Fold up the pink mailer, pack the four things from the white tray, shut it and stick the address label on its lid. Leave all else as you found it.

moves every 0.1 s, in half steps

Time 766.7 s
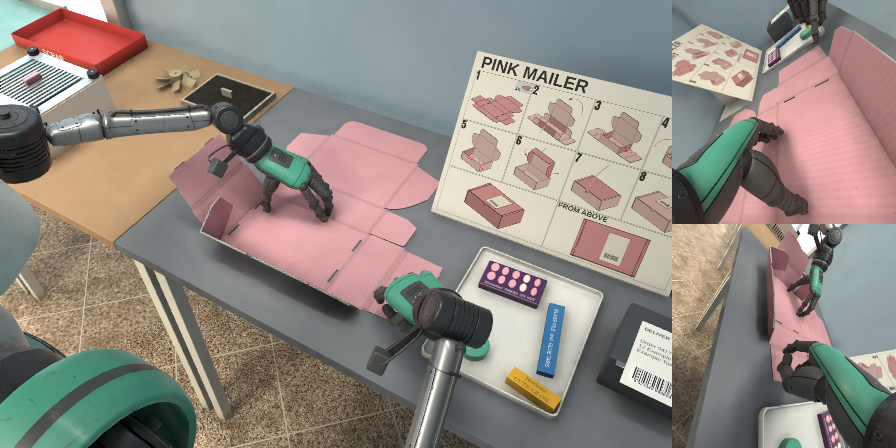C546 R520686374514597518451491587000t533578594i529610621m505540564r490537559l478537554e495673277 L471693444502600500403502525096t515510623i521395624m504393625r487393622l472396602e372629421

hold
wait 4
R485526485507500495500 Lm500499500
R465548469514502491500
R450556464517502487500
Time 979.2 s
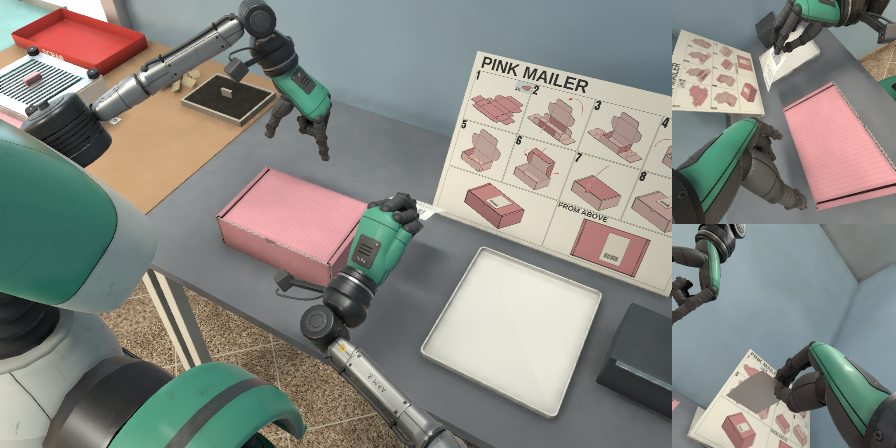C546 R517651403561531573513405529000t515539624i524550625m507550625r490542556l478542551e535656291 L477654446476597509410474534062t515506624i515401626m507457574r490460566l479461560e395624419

R392502552e451554594
R390500550502496498500e443546593
R390500550503496496500e438540588
R391500548503496496500e433534585
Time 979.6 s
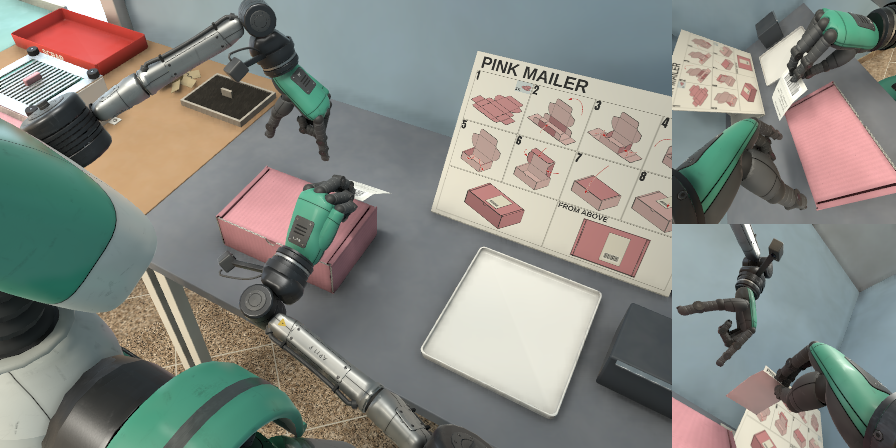C546 R494652414560529575511405528000t515539624i524550625m507550625r490542556l478542551e524666310 L477654446476597509410474534062t515506624i515401626m507457574r490460566l479461560e395624419

R401518540503498496500e434528569
R415540528502498498500e438526547
R446544516e457520524
R476534506
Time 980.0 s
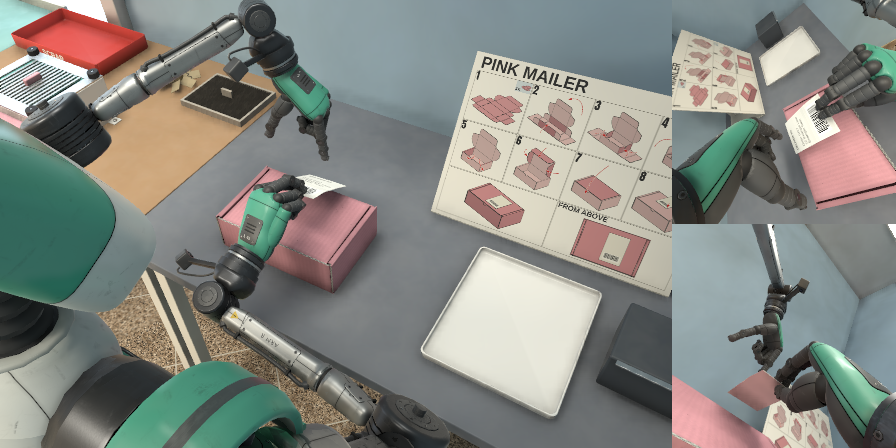C546 R477658421560527575510404527000t515539624i524550625m507550625r490542556l478542551e511672321 L477654446476597509410474534062t515506624i515401626m507457574r490460566l479461560e395624419

R496524499
R501522496
R499520496498500502500
R497516495493500505500
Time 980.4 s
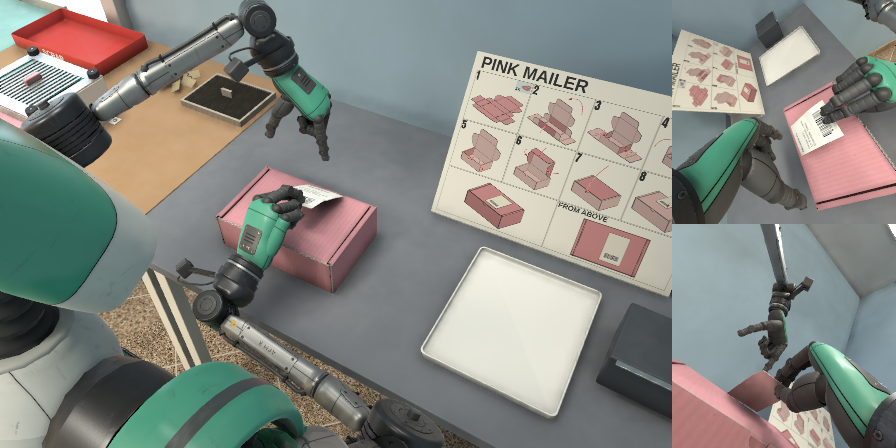C546 R476662420559527576510404527000t515539624i524550625m507550625r490542556l478542551e510673320 L477654446476597509410474534062t515506624i515401626m507457574r490460566l479461560e395624419

R497510495491500504500
hold
hold
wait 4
R502498498
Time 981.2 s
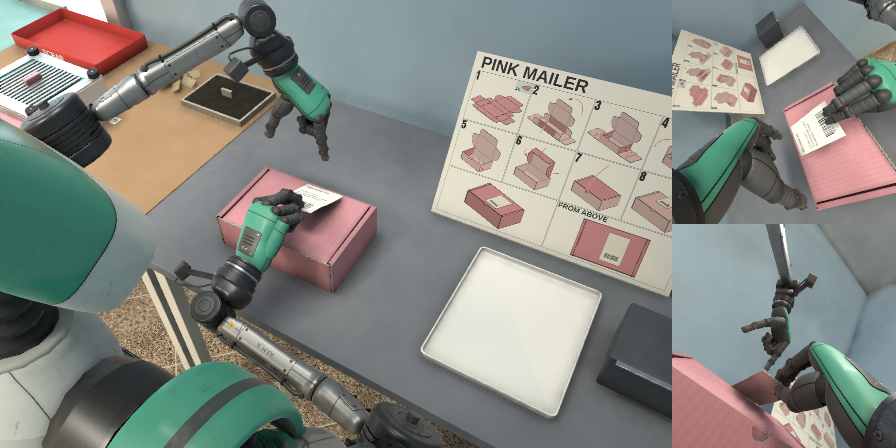C546 R476664420559532574512406531000t515539624i524550625m507550625r490542556l478542551e510674320 L477654446476597509410474534062t515506624i515401626m507457574r490460566l479461560e395624419

hold
R500498500
hold
hold
R497498495 L497506493
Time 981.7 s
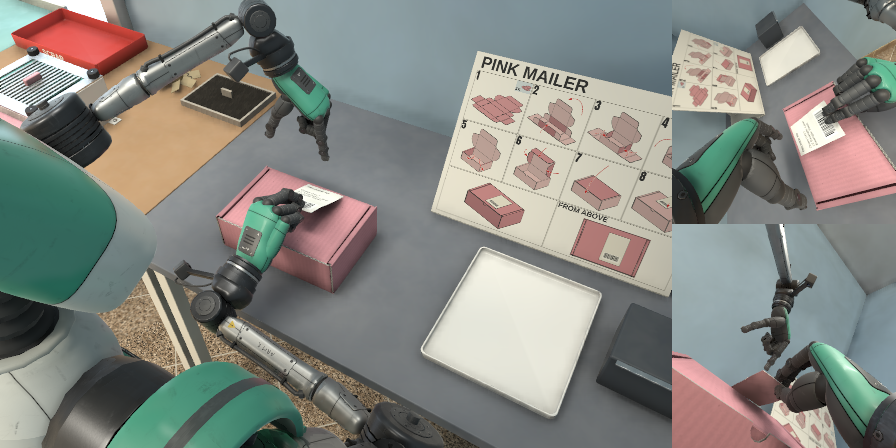C546 R476664420559532574512406531000t515539624i524550625m507550625r490542556l478542551e510674320 L477654446476597509410474534062t515506624i515401626m507457574r490460566l479461560e395624419

R493494493 L492516486
R492492490 L487522481
R492492488500502500500 L488522479e473512503
R494498491 L488524479
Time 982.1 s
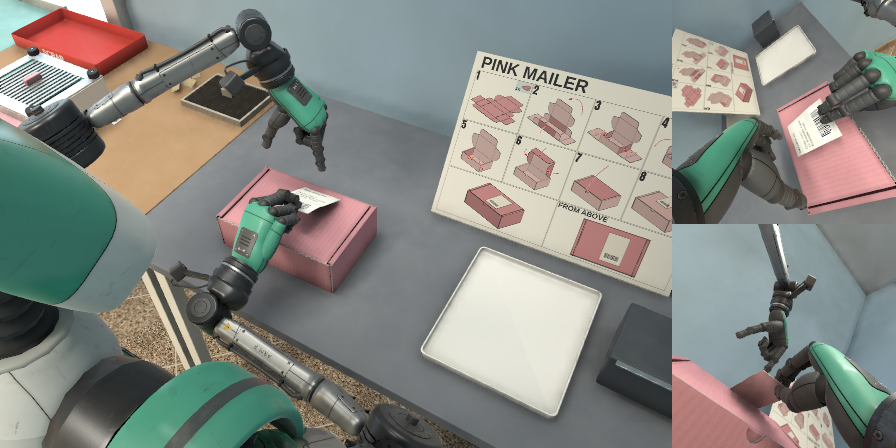C546 R475663418559532574512406531000t515539624i524550625m507550625r490542556l478542551e509674319 L475657443476597509410474534062t515506624i515401626m507457574r490460566l479461560e391627420

R497506495 L488524479
R500512500495500503500 L488524479
R500510500491500506500 L490524480
R500504500486500509500 L492528486
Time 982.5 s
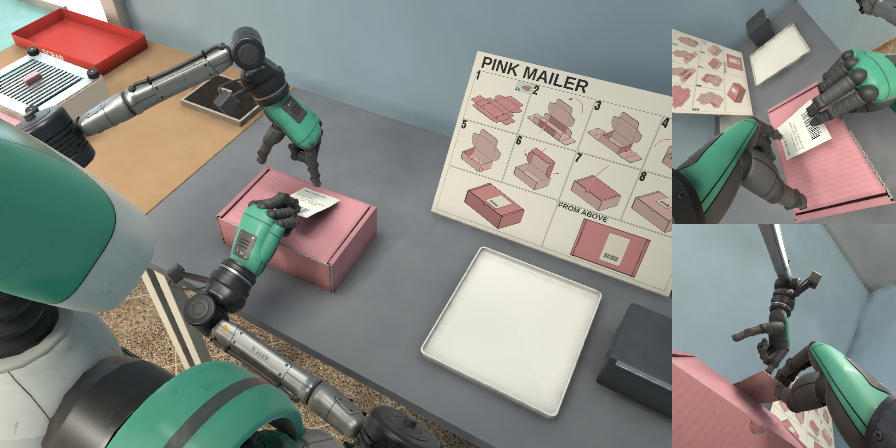C546 R474665417559536573514407534000t515539624i524550625m507550625r490542556l478542551e509675319 L472663438476597509410474534062t515506624i515401626m507457574r490460566l479461560e386630420

R500500500484500511500e499498504 L495534493
R500500500486500508500 L498534498
L500530500
R500500500 L500526500
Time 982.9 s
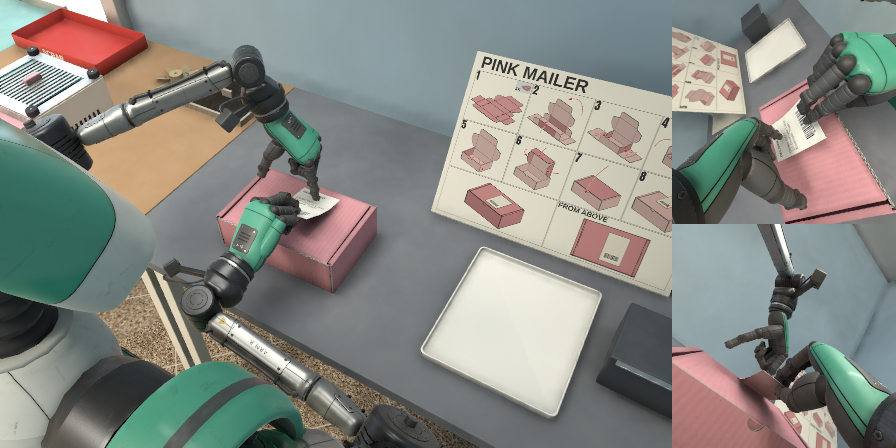C546 R474666417557545569519411542000t515539624i524550625m507550625r490542556l478542551e509675319 L472669437476597509410474535062t515506624i515401626m507457574r490460566l479461560e385633419

L498524500
L498524500
L498530500
L500530502i501499499
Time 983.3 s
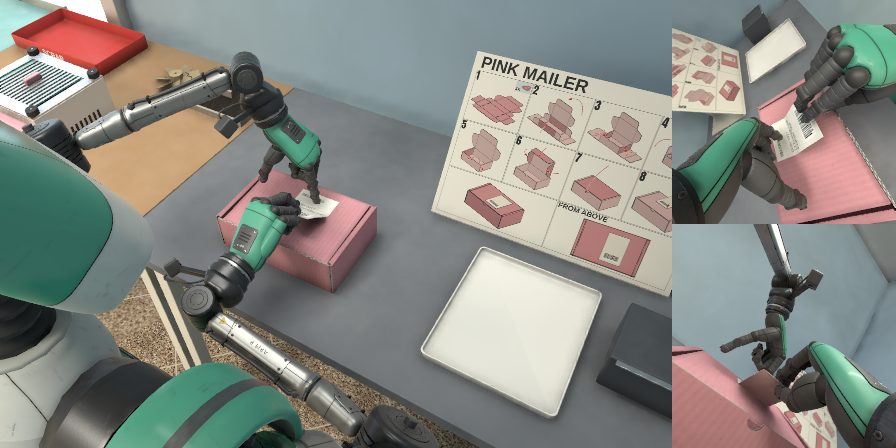C546 R474666417557545569519411542000t515539624i524550625m507550625r490542556l478542551e509674319 L472672437479597509409477535062t515506624i514402626m507457574r490460566l479461560e384635419

L498528502
L498528502502500509500
Li501498499
Rt502511497i499494498r500501500
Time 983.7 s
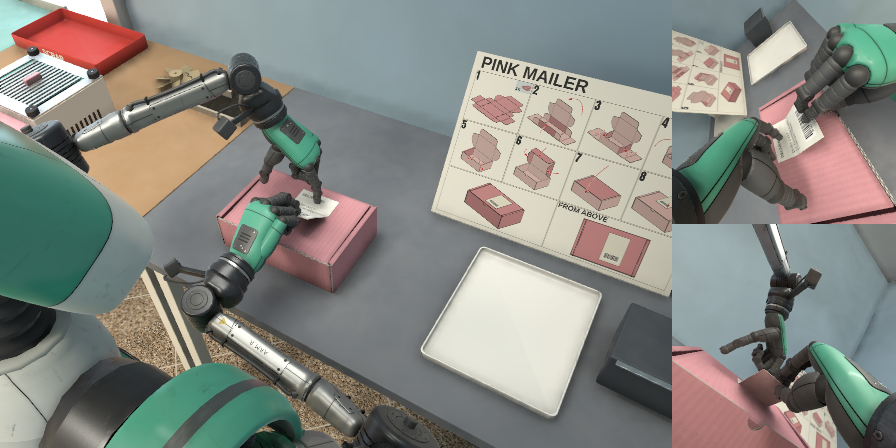C546 R474666417557545569519411542000t515539624i524550625m507550625r490542556l478542551e509675319 L472672437481598509409479535062t515506624i515402625m507457574r490460566l479461560e383635419

Rt501505499i499498499m499497499
Rt500499500i499500500m500501500r500499500 Li501497500
Ri500501500r500499500
Rt500498500i500502500m500502500
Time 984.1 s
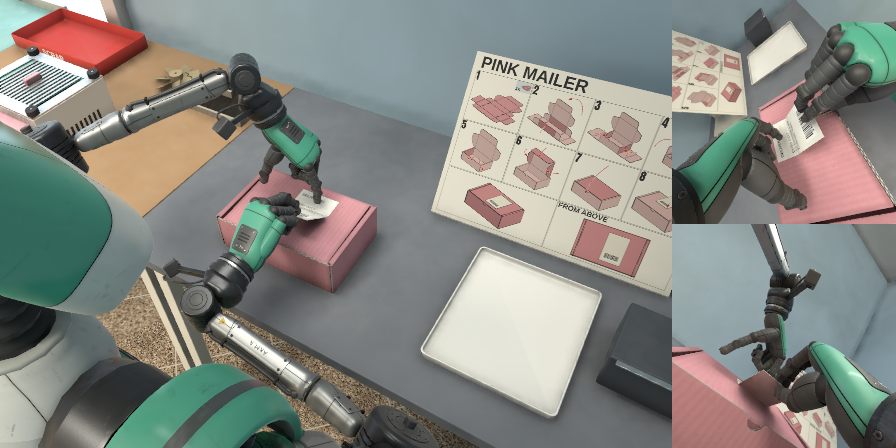C546 R474665417557545569519411542000t515537624i523551625m507551625r490542556l478542551e509675319 L472672437481598509409479535062t515506624i515402625m507457574r490460566l479461560e383635419

Rt500499499i500503500m500503500
Rt500497499i500505500m500505500 Li501496500
Rt500493499i500511500m500510500r500500503l500499503
Rt500492500i500509500r500499503
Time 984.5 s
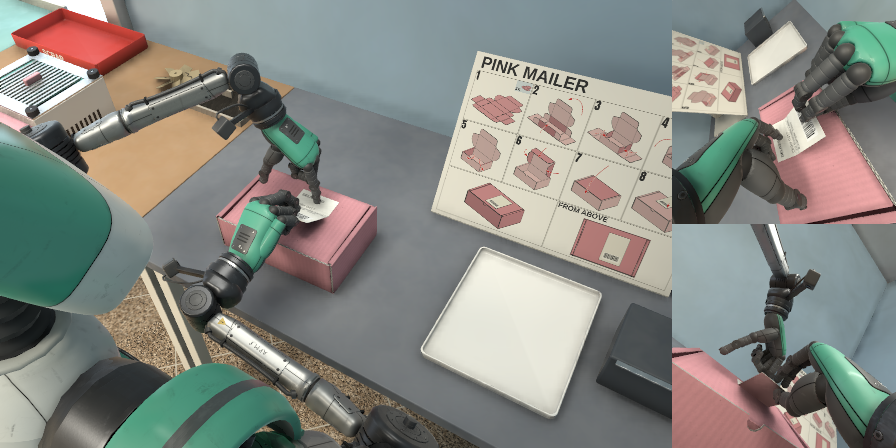C546 R474665417557545569519411542009t515532624i523556625m507556625r490542556l478541551e509675319 L472672437481598509409479535062t515506624i515402626m507457574r490460566l479461560e383635419

Rt501493500r500498507l501498506
Rl500499503
R502502500m499501500 L500530500
R500502498r500500502l500500502 Li502496499
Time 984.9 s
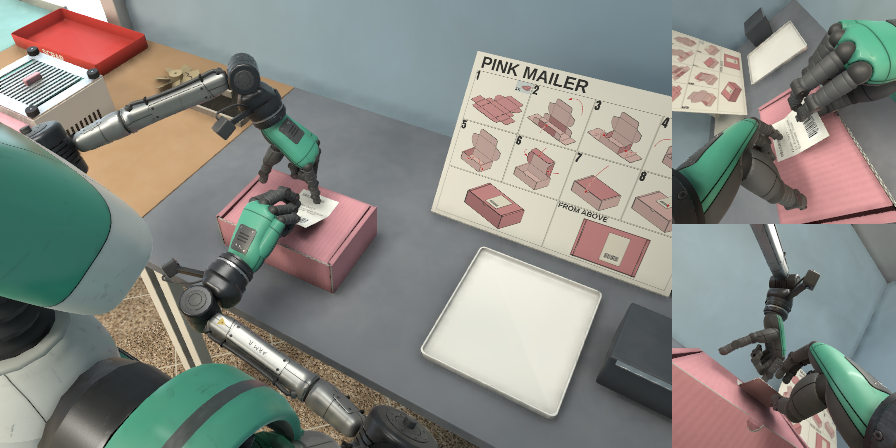C546 R474665417557544569519411542022t515525624i523562625m507562625r490540563l478540556e509675319 L472672437481598509409479535062t515506624i515402626m507457574r490460566l479461560e383635419

R497502495t500501500r500500502 L498532500
R495502493t500503500r500500502 Li502495498
R496500491r500500502l500500502
R496498491t499505500 Li501494498
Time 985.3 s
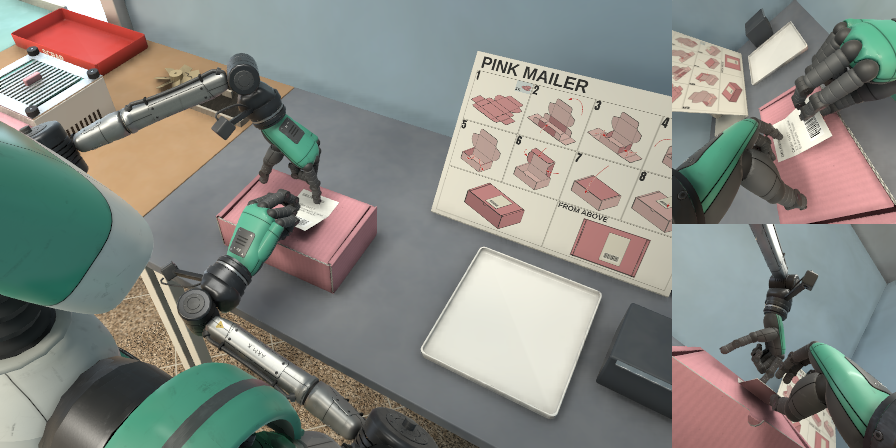C546 R473666416557544569519411542023t516524625i523562625m506562625r490540565l478539558e508675318 L472672437481598508409480535062t515506624i515402626m507457574r490460566l479461560e383636419

R494498491t499505499l501500501
R492498490t498505499l501500501
R492498488t498505499
R491496486
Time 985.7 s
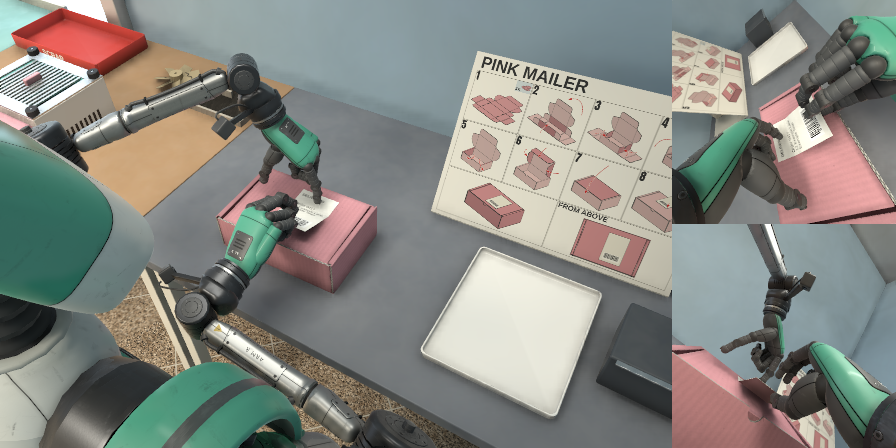C546 R472666414557544569518411542019t515528625i523562625m506562625r490540566l479539560e508676318 L472672437482598508409480535063t515506624i516400625m507457574r490460566l479461560e383636419

R492498486
R496504491t500501500
R497504495t500501500 L500530502
hold
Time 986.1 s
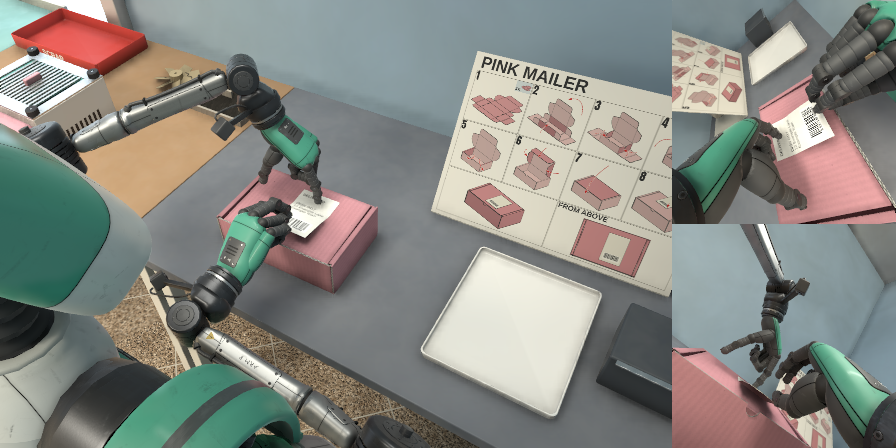C546 R470666411557544569519411542017t515531624i523562625m506562625r490540566l479539560e508676317 L472672437481598508409480535063t515506624i515400625m507457574r490460566l479461560e383636419

Li501497500
R504502503 Li501497500
hold
hold
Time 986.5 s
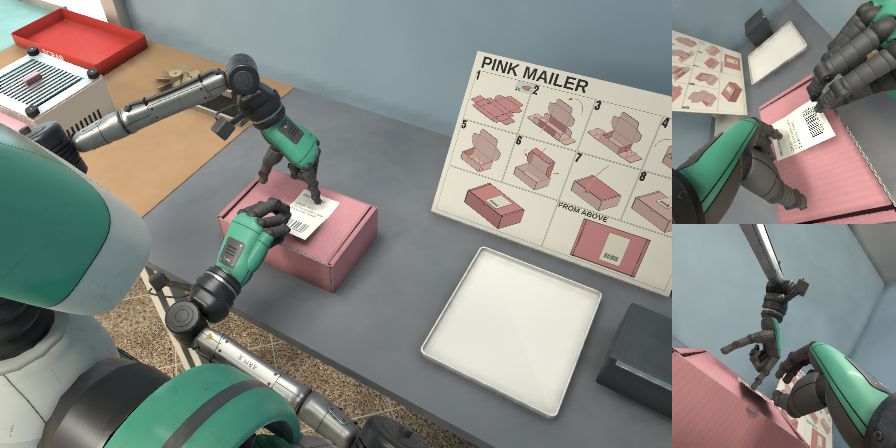C546 R470666411557544569519411542016t515531624i523562625m506562625r490540566l479539560e507676317 L472672437481598508409479535063t515506624i515400626m507457574r490460566l479461560e383636419

R506504503 Li501497499
R507504505
R507506507
hold
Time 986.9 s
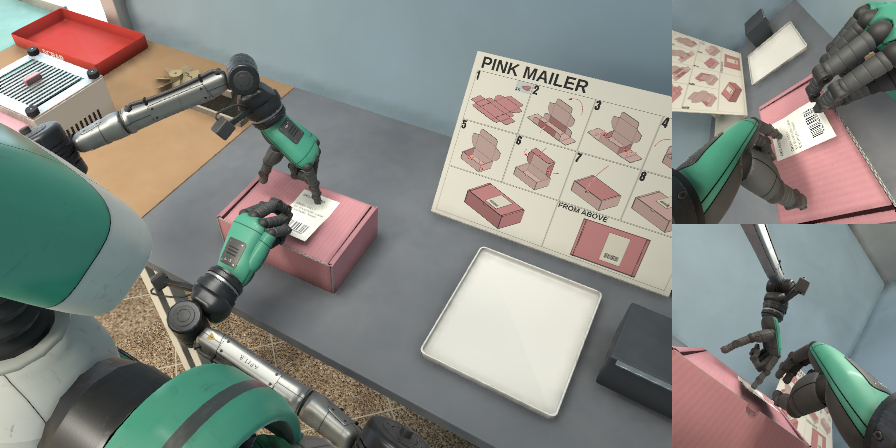C546 R470666411557544569519411542016t515531624i523562625m506562625r490540566l479539560e508676317 L472672437481598508409480535063t515506624i515400625m507457574r490460566l479461560e383636419

Li501498499
Li501498500
hold
R499500494
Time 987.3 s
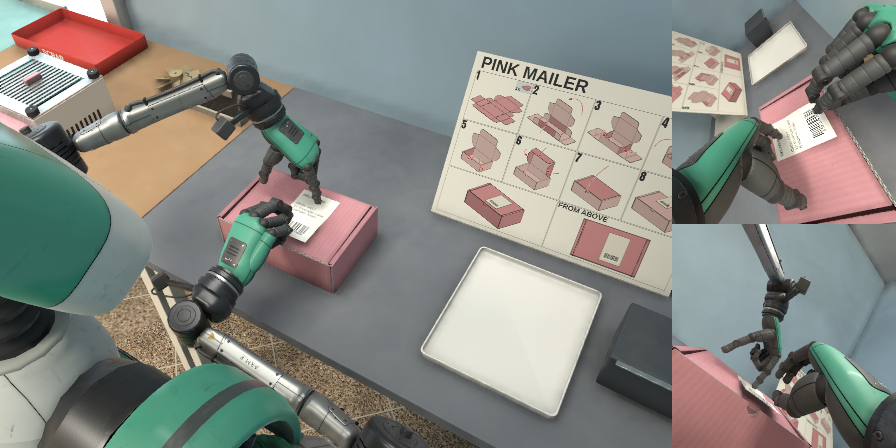C546 R471666411557544569519411542016t515531624i523562625m506562625r490540566l479539560e508676317 L472672437481598508409480535063t515506624i515400625m507457574r490460566l479461560e383636419

R494498480
R494492466e506502489 L500524500
R501484455e513500484 L502514498
R513478445e523496474 L504502499
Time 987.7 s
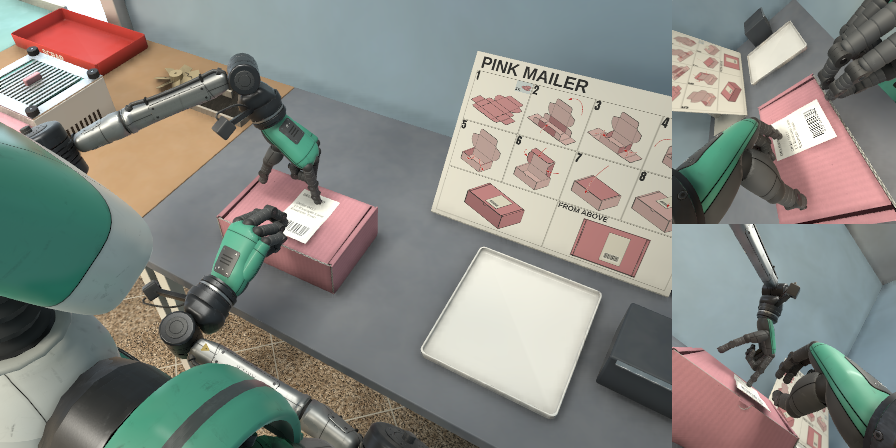C546 R469664404557544569519411542016t515531624i523562625m506562625r490540566l479539560e509677314 L472672437480598508409478535063t515506624i515400626m507457574r490460566l479461560e383635419

R524472439e531492465 L502490498
R538468442e539486459 L493484484
R547466448e546480454 L479484463i500500499
R539474465e536480464 L475496459i500502500
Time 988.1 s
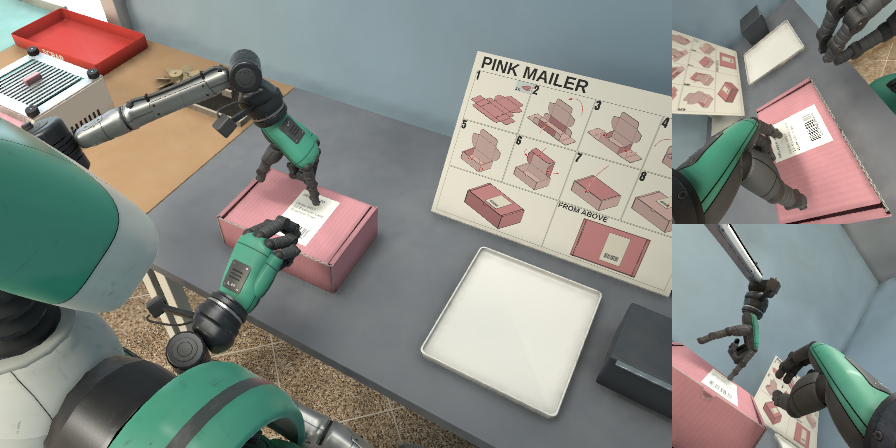C546 R476658393556545569519411542016t515531624i523562625m506562625r490540566l479539560e517674306 L471669434477597509410475535063t515506624i516399625m507457574r490460566l479461560e382634419

R519488485 L483510472i499502500
L492522488
L498530498
L500524500
